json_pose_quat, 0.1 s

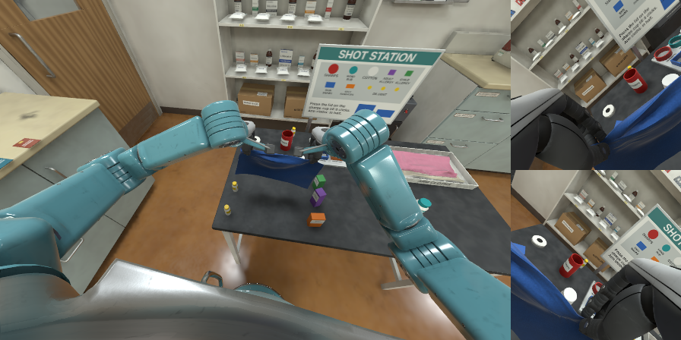R 499 -72 240, 11 1 -99, 99 8 11, 0, tips 16 36 124, 21 50 125, 4 46 125. L 483 121 239, 10 1 -99, -99 -8 -10, 2, tips 16 -43 122, 21 -58 125, 5 -62 124. Base. Camera 125 17 609, 61 14 -78, 22 -98 0
{"right": {"position": [0.499, -0.072, 0.240], "rotation": [0.037, 0.676, 0.735, 0.038], "gripper": 0.000, "thumb": [0.016, 0.036, 0.124], "index": [0.021, 0.050, 0.125], "middle": [0.004, 0.046, 0.125]}, "left": {"position": [0.483, 0.121, 0.239], "rotation": [0.038, -0.735, 0.676, -0.035], "gripper": 0.002, "thumb": [0.016, -0.043, 0.122], "index": [0.021, -0.058, 0.125], "middle": [0.005, -0.062, 0.124]}, "base": [0.000, 0.000, 0.000]}

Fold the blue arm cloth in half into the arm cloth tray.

{"right": {"position": [0.517, -0.078, 0.257], "rotation": [0.052, 0.675, 0.733, 0.059], "thumb": [0.016, 0.045, 0.121], "index": [0.021, 0.045, 0.123], "middle": [0.005, 0.043, 0.124]}, "left": {"position": [0.501, 0.117, 0.255], "rotation": [0.057, -0.734, 0.675, -0.053], "gripper": 0.000, "thumb": [0.016, -0.046, 0.121], "index": [0.021, -0.054, 0.123]}}
